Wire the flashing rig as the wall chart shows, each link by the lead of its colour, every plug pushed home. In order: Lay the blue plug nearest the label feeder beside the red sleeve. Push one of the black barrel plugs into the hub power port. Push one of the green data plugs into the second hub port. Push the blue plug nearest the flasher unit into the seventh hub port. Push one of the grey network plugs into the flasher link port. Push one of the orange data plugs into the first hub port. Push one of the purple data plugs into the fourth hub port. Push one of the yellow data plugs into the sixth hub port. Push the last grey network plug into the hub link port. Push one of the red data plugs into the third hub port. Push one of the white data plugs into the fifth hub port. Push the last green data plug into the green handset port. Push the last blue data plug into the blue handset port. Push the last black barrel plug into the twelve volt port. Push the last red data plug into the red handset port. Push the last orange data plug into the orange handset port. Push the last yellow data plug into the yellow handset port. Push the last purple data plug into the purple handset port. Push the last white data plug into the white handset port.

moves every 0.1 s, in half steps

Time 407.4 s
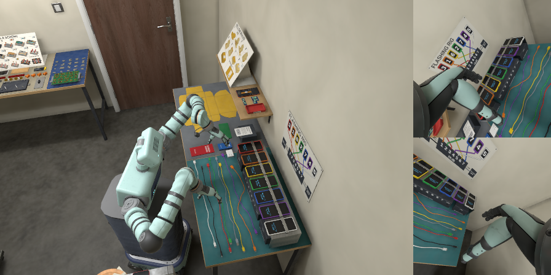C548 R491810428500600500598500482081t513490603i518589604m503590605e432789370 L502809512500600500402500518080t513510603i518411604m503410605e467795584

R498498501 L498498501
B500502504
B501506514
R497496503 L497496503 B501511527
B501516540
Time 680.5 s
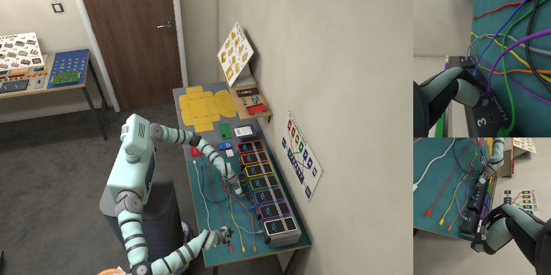C548 R516855398555582483530500596011t515523591i514556592m506537563e424812347 L541899488557581512481500598005t516474604i513449605m506462553e466854561

L499496503500506500500t499492498i501507498
L501496502502514499500
L501496504506520498500
L502496506506524500500
L501496504506522500500t499492498i501508498
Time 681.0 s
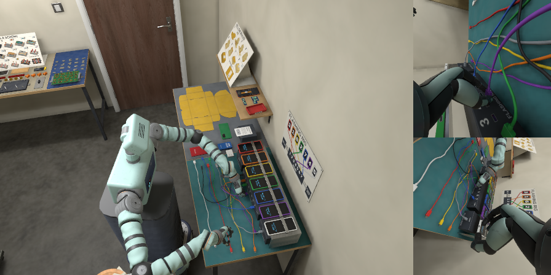C548 R516855398555582483530500596011t515523591i514556592m506537563e424812347 L542898488560580505497496600006t514474604i513449605m506462553e469849562

L501496504504518499500t499490497i502510496
L501496502502512499500t499492498i502508497
Li501508497
hold
hold
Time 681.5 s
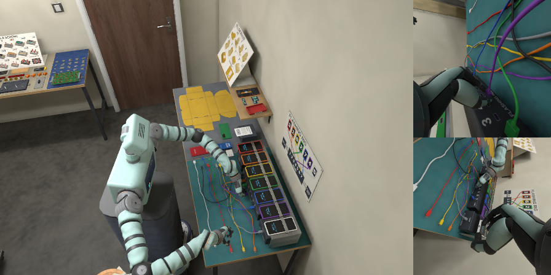C548 R516855398555582483530500596011t515523591i514556592m506537563e424812347 L542898488560580502504494600006t512474604i513450605m506462553e470846562

hold
hold
L497496503
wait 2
L496498501495492498500
L497498503490488497500
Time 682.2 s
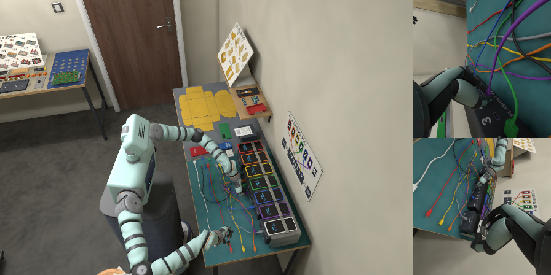C548 R516855398555582483530500596011t515523591i514556592m506537563e424812347 L542899488560580503501495600006t512474604i513450605m506462553e469847563

L501496502492492496500t499492498
L503498501
L503498501502496499500
L503496503504494501500
L505496502504494501500
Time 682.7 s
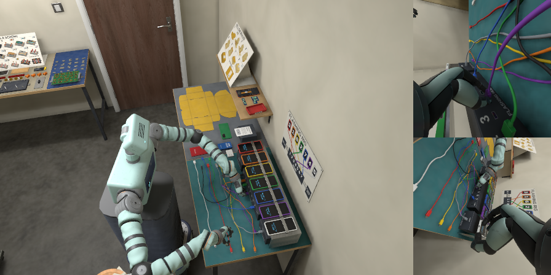C548 R516854398555582483530500596011t515523591i514556592m506537563e424812347 L543898489561579505496497600005t511474604i513450604m506462553e469849563

L505498502504494501500t502489497i502509497
L503498501503496501500t501491498i501507498
L501498502t501490497i502509498
Lt500488496i501510496
Lt501486495i502513495
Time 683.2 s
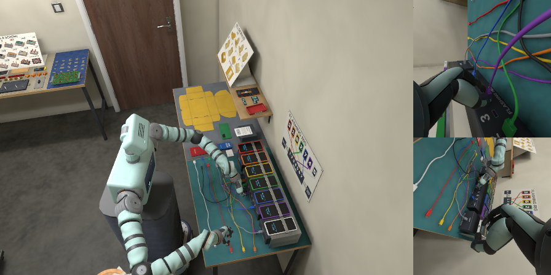C548 R515854398555582483530500596011t515523591i514556592m506537563e424813347 L544898489560579508493495600004t512473604i514451605m506462553e469849561

Lt501482493i502517492
L503498501502498499500t503473488i505525487
L503498503503496501500t503472487i505526486
L505500502503496501500t503471487
Lt503472487i505526486
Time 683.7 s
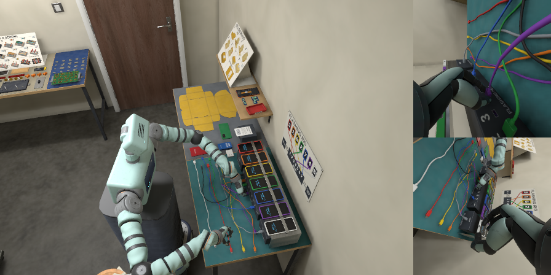C548 R515854398555582483530500596011t515523591i514556592m506537563e424812347 L544898489560580511491493599004t511473604i514451604m506462553e469849560

L506500504
L508500504
L508500506
L508500506
L510500505
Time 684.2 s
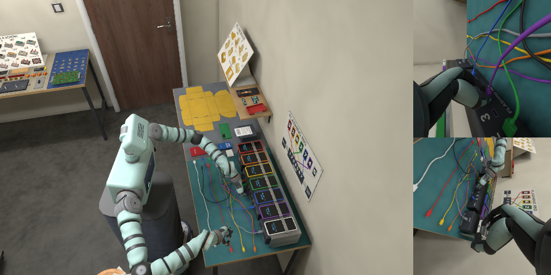C548 R515854398555582483530500596011t515523591i514556592m506537563e424813347 L544898489560580511490493599003t512473604i514451604m506462553e470849560

L511500507
L513500506
hold
L513502508t503472487
L511502507
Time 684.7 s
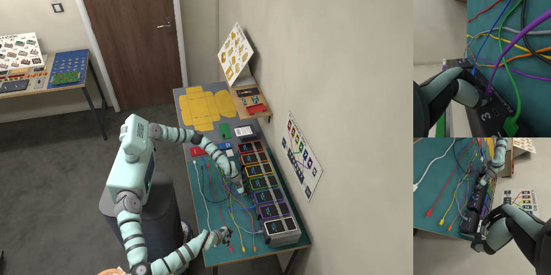C548 R515854398555582483530500596011t515523591i514556592m506537563e424813347 L545898489560580511491493599003t514473604i514451605m506462553e470848560

L511500507
L511500507502500499500
hold
hold
hold
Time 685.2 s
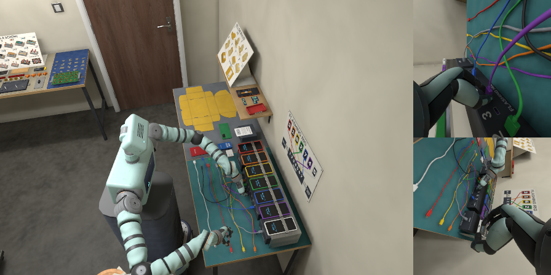C548 R515854398555582483530500596011t515523591i514556592m506537563e424813347 L546898489560579511491493599004t515473604i514451604m506462553e470848559

L511502507
L511504507
L511504507
L513504508
hold
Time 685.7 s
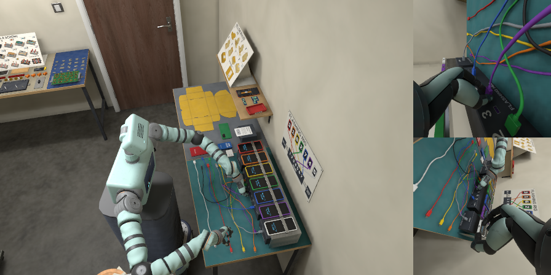C548 R515854398555582483530500596011t515523591i514556592m506537563e424813347 L547898489560580511491493599003t516473604i514451604m506462553e471848559

Lt499472487
hold
hold
L502502506
L497502503t498479491i503521490
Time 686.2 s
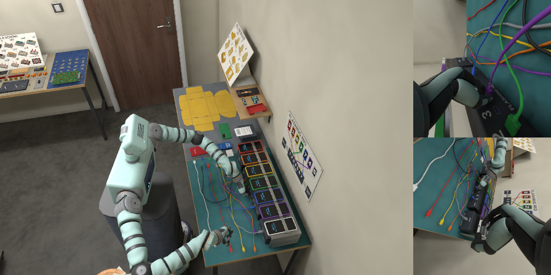C548 R515854398555582483530500596011t515523591i514556592m506537563e424813347 L547898489560579512490493599004t515473604i514451605m506462553e471848559

L497502503t499492498i501508498
Lt501500500i500499500
Lt501501500
Lt501502500i500499500
Lt501502500i500499500
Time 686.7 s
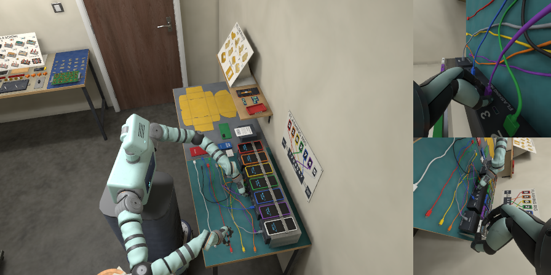C548 R516855398555582483530500596011t515523591i514556592m506537563e424812347 L547899489560579512490493599007t516475604i514448605m506462553e470848559

Lt500503500i500498500
L497498503t500502500i500498499
hold
Li500500499
Li500501500
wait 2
L496492501
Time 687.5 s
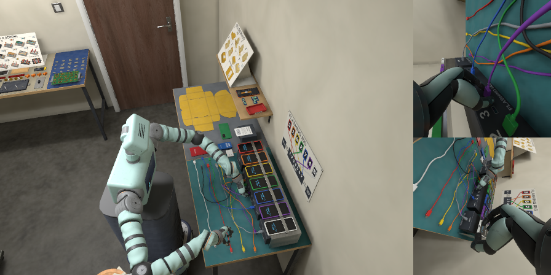C548 R516855398555582483530500596011t515523591i514556592m506537563e424812347 L547899489560579512490493599010t516477604i514446605m506462553e470848559

L492484501
L485472499500496500500
L478460497500494500500
L466448495498490501500t499501500i500499500m500501503
L456440496498484501500t497500500i499497500m500501510
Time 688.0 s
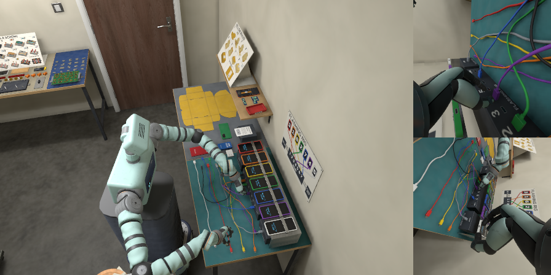C548 R516855398555582483530500596011t515523591i514556592m506537563e424812347 L542891489559580514486493599010t516477604i514447604m506462553e469847563

L453444506500478500500t497496500i499501500m500501508
L455454516499472498500t498499501i499499501m500500506
L462468531497466499500t499495499i500503499m500500501
L469486543497464499500t500501500i500500501m500500501
L473496550500464500500t500501500
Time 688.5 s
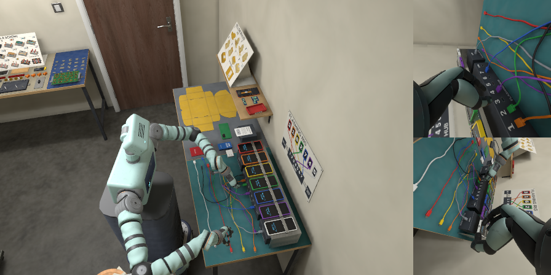C548 R516855398555582483530500596011t515523591i514556592m506537563e424812347 L531881495554579528459495591006t513474604i513447605m506463562e465850568

L474498552500462500500t500501501
L475500554497462499500
L475502554497462499500i500502499
L475502554500462500500i500501500
L475500556500462500500t500499500i500501500
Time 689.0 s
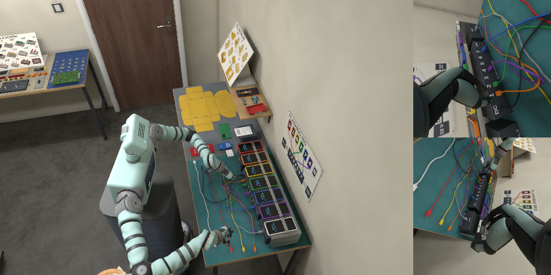C548 R516854398555582483530500596011t515523591i514556592m506537563e424812347 L524881510541580544430497572007t513475605i513447605m506463562e457856573

L475502554500462500500
L475502554500462500500t500499500i500501500
L476502553500462500500i500501500
L476504553499462498500t500499500
L476506553499462498500e474520499
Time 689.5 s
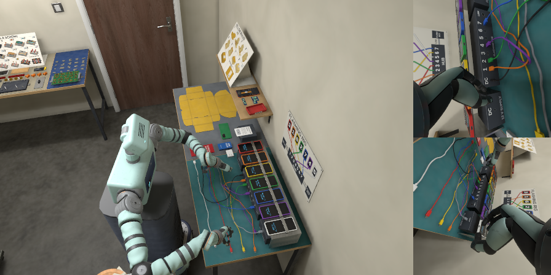C548 R516855398555582483530500596011t515523591i514556592m506537563e424812347 L517882525524580554410499543006t513474605i513447606m506463562e449863573

L478508550500464500500
L478510550500464500500
L477512549500462500500
L479514548500462500500
L479514548500464500500
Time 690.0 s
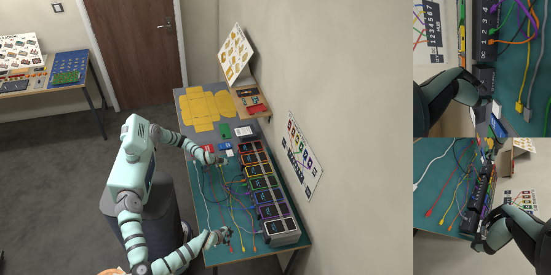C548 R516855398555582483530500596011t515523591i514556592m506537563e424812347 L511885539505581558400500509005t513473605i513448606m506463562e441869571

L480516545500464500500
L481522541500466500500
L485532531500472500500e484514491
L490540520500478500500e490508495
L493544511500484500500e494506494
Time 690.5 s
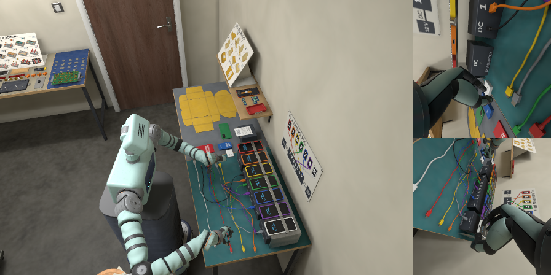C548 R516855398555582483530500596011t515523591i514556592m506537563e424812347 L506893548488582557402500480005t513473605i513448606m506463562e436874568

L497540503500490500500
L499530503500494500500
L498518501499496498500
L498506501
hold
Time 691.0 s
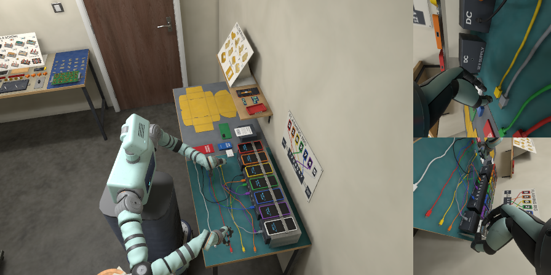C548 R516855398555582483530500596011t515523591i514556592m506537563e424812347 L506900549485582556403500474005t513473605i513448606m506463562e435875567

hold
L498498501e506496504
Le521478524
Le539456543
Le547444549
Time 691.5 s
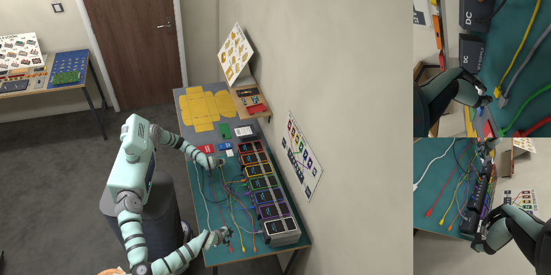C548 R516854398555582483530500596011t515523591i514556592m506537563e424812347 L506901548486582556403501474005t513473605i513448606m506463562e439870572

Le552436543
L500496500e554430538
L500496500e555428529
Le536450517
L499496503
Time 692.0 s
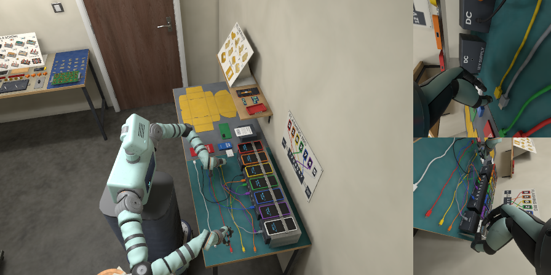C548 R516855398555582483530500596011t515523591i514556592m506537563e424812347 L506901549486582556403501474005t513473605i513448606m506463562e451854582

hold
hold
hold
L504502486498498501500
L509508471
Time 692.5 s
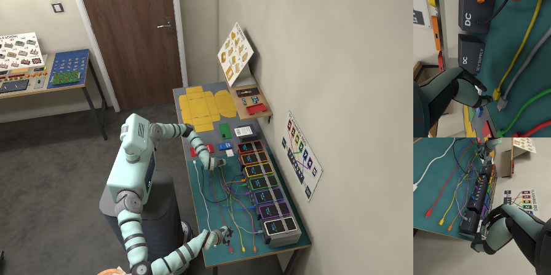C548 R516854398555582483530500596011t515523591i514556592m506537563e424812347 L507901547485582555404500473005t513473605i513448606m506463562e452854580

L510518475
L508526487
L502524495
L502516499
L504508501500500500500
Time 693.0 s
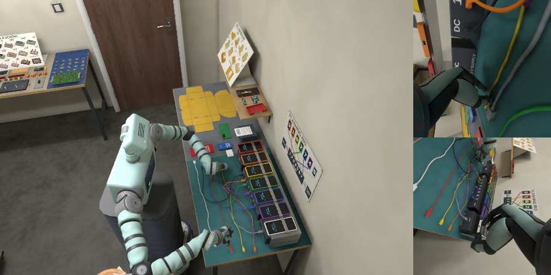C548 R516854398555582483530500596011t515523591i514556592m506537563e424812347 L509908544484582555404500473005t513473605i513448606m506463562e454856576

L511500502
L517498505
L519498506499498498500t500501500i499498500
L513498506499496498500t500502500e512492498
L505498507499494498500i500497500
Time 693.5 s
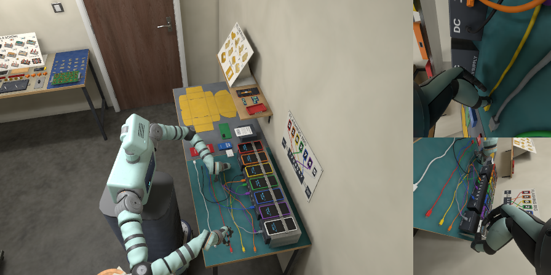C548 R516855398555582483530500596011t515523591i514556592m506537563e424812347 L513908545484582555404500471008t512476605i513447605m506463562e457855574

L499498509499492496500t501503499i500495500
L497498510501490496500t501501499i500498500
L493500509501490496500t501504499i500496500
L491500510499490496500t501504500i500498500
L490500514498490494500t501505500
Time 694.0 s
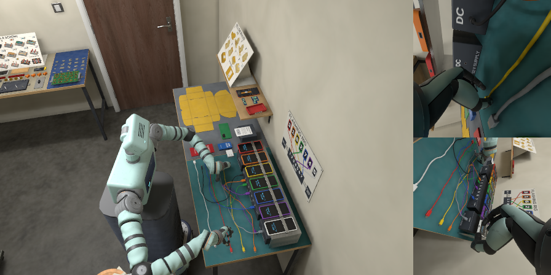C548 R516855398555582483530500596011t515523591i514556592m506537563e424812347 L513908547482583552408504462012t513477604i513443605m506463562e455856574

L489500517500490494500t501505501
L488500515501490496500
L491500512499492498500
L494502506t500504501
hold
hold
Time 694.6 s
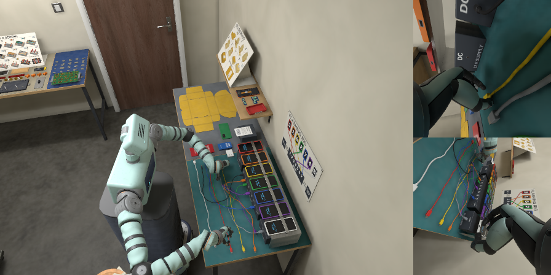C548 R516855398555582483530500596011t515523591i514556592m506537563e424812347 L511907549480584551410506456013t513479604i513442605m506463562e453858575

L493502505500506500500t500504501
L493502505500514500500
L491502505500520500500
L491502505500524500500t500504501
L491502505500524500500
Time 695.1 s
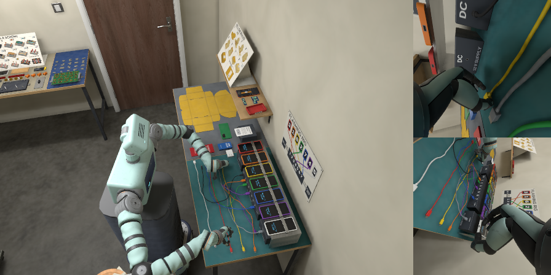C548 R516855398555582483530500596011t515523591i514556592m506537563e424812347 L510907549487584553405506468014t513480604i513442605m506463562e453855579

L491504503500524500500e498474524
L491504503500526500500t500503501
L491502505500524500500
L493502505500520500500
L493502505499516498500t501499501i500503500
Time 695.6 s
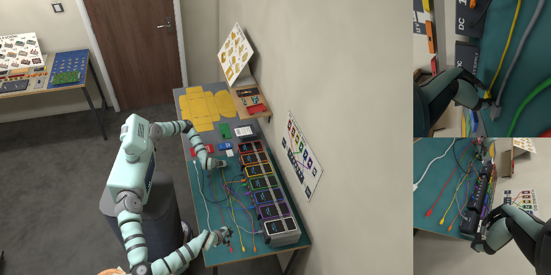C548 R516855398555582483530500596011t515523591i514556592m506537563e424812347 L509907549499584555401506489014t512479605i513442605m506463562e452849585

L495502504500510494500t501495500i500505500
L496502506501504491500t501495500i500505500
Lt501493500i500506500
L499502504499500496500t501494500i500506500
Lt501493500i500506500
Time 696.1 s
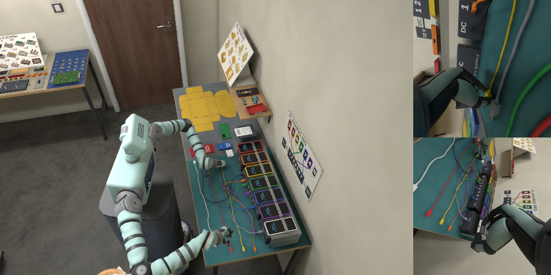C548 R515854398555582483530500596011t515523591i514556592m506537563e424812347 L509907549505583555401511493006t511475605i513449606m506463562e450848587

Lt502494499i501504499
Lt503488496i502509496m500500498
Lt503483494i502514494m500500497
L499500503t503482493i502514494
Lt504482494i503514495m500500497
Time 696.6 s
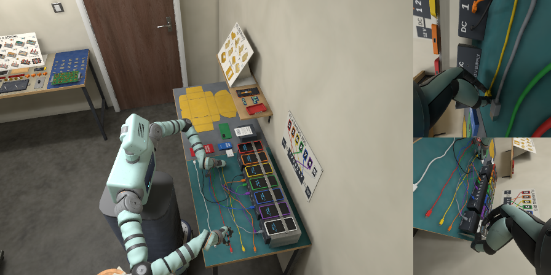C548 R516854398555582483530500596011t515523591i514556592m506537563e424812347 L509907550506583555401511493004t511474605i513451605m506463560e450848587

Lt504480493i503517493
L498496501t504478492i503519492m500500497
L498492501
L498486501500502500500t504484495i502514495m500500497
L497480499t504488496i497513495
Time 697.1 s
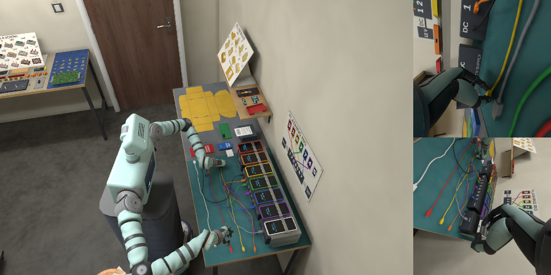C548 R516854398555582483530500596011t515523591i514556592m506537563e424812347 L509906550506583555401511494000t510468603i518453605m506463556e450847588

L497472497501508502500t505492497m500500498
L498462494501514504500t503499500i499502499m500499498
L500454489501520504500t501499500m500499500e510462516
L502448487502526506500t500504502i499495502m499501508
L501446485501530508500t500500502i499498502
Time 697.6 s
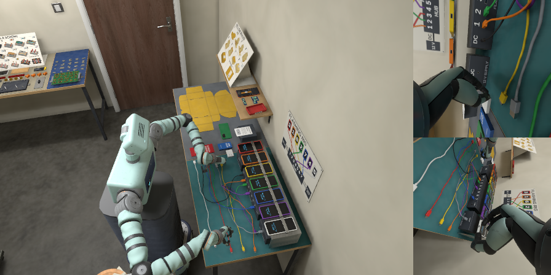C548 R516854398555582483530500596011t515523591i514556592m506537563e424812347 L510895547512583554401508510000t512467603i514456604m506463556e451839591

L500444483501532508500
L501444478500534506500t501496501i500503501
L505450473500534506500t501496499i501503499
L506464470502528506500t502488496i502512496m500499498
L504482482501514502500t502481491i503519491m501500497
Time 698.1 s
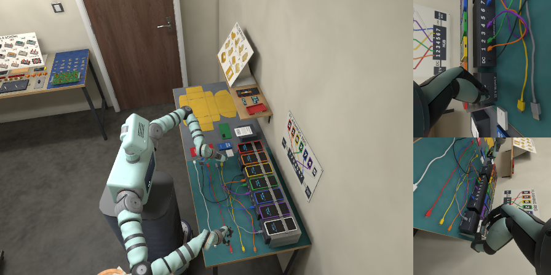C548 R516854398555582483530500596011t515523591i514556592m506537563e424812347 L511883540523583550408501540000t513465604i514456605m505464562e453828595

Lt501490496i502510496
Lt501497499i501503499m500500497
Lt501498499
L497500503500498500500t501499499i500502499
L497506503500494500500t501500500i499500500m500500502
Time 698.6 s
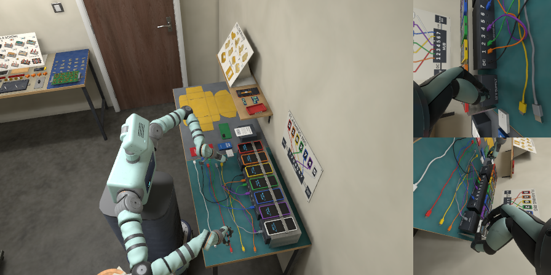C548 R516854398555582483530500596011t515523591i514556592m506537563e424812347 L511883540523584550408501540000t512465604i515456605m505463557e453828595

L496516508500488500500t501506500i499494500m500500504
L496526514500482500500t500505500m500500505
L495532517501478502500t500507500i499493500m500500503
L494534519501476502500t500503500i499496500
L496536518500476500500t500506500i499494500
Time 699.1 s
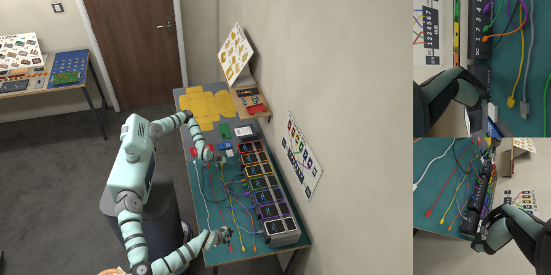C548 R516854398555582483530500596011t515523591i514556592m506537563e424812347 L510891544512584553402500521003t512472604i514449605m505463562e453835593

L496536518500474500500t500503500i499497500
L494534519500476500500t500506500i499494500
L494534519499478503500t500502500i499497500
L496526514499482503500t501505500i500495500
L497516510500486500500t500503500
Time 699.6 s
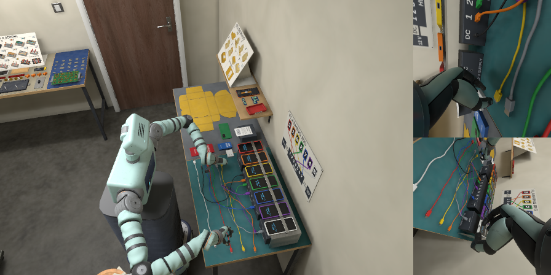C548 R516854398555582483530500596011t515523591i514556592m506537563e424812347 L509901549499584554400499501012t513478604i513443605m505463562e452842589

L498508505
Lt500501500
hold
hold
L499506503e506498498
L497514503e503500497
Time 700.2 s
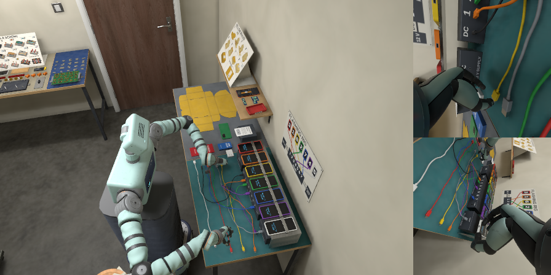C548 R516855398555582483530500596011t515523591i514556592m506537563e424812347 L509902549499584554400499499015t513480604i513441605m505463562e453843589

L498520505
L498524505
L497518503
L498510501t500498500i500502500
L498502501501500496500t500496500i500504500
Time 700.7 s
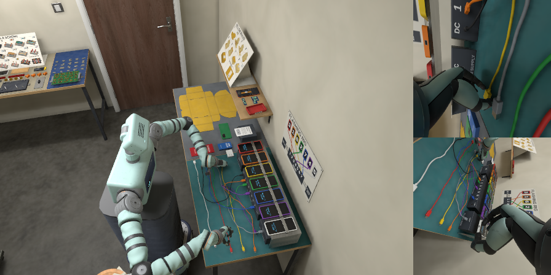C548 R516854398555582483530500596011t515523591i514556592m506537563e424812347 L509908550499584554400499499014t513479604i513442605m505463562e452845588

L496500499501500496500i500504500
L498500501t500496500i500505500
L498498501499500498500t501496500i501506500
Lt501496500i501506500
Lt501496500i501507499
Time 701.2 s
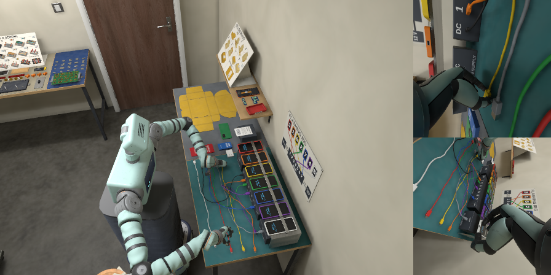C548 R516855398555582483530500596011t515523591i514556592m506537563e424812347 L509908550501584554400502499007t512475604i513446606m505464562e451845588

Lt501496500i501508499
Lt501500500i500504499
Lt501494498i501507498m500500499
Lt502489496i502513495m500500497
Lt502483494i503517493
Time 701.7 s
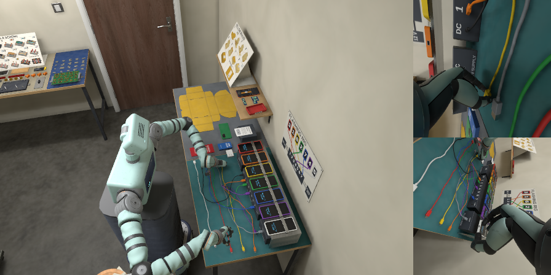C548 R516855398555582483530500596011t515523591i514556592m506537563e424812347 L509908550501584554400502499004t512473604i513449606m505463561e451845588

L498494501t502481493i503519492m500500497
L498490501t502480493i503519492m500500497
L498482501500502500500t502486495i502513495
L499474498500504500500t502491497i501508497m500500497
L499464496500508500500i498509497
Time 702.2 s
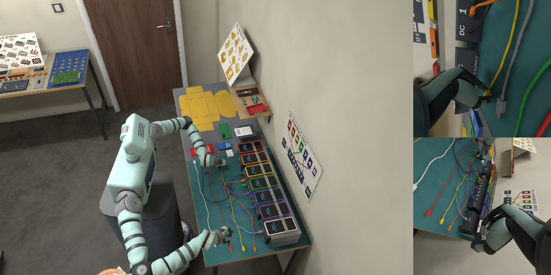C548 R516854398555582483530500596011t515523591i514556592m506537563e424812347 L509904550502584554400502501004t512473604i514449605m505463557e451844589

L499456492500516500500t503492498m500500497
L500448487500524500500t502491498
L500442483501530502500e505452520
L500440481501534502500t501490497m500499498e505446520
L501440478501534502500t501488496i502512496
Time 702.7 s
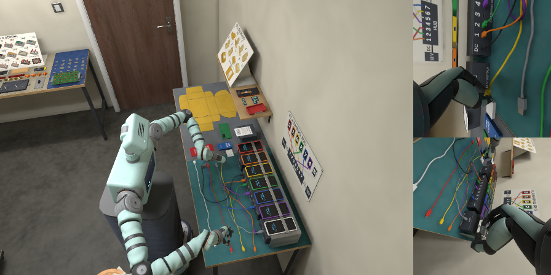C548 R516854398555582483530500596011t515523591i514556592m506537563e424812347 L510890546514584553403501525004t513473604i513449605m505463554e452833594

L504446471501536502500t501486495i503514495
L511454458500536500500t501484495i503516494
L515468441498534501500t501487496i502514495
L521480429498534501500t501489497i501512496
L529490415500536500500t501491497i501510496
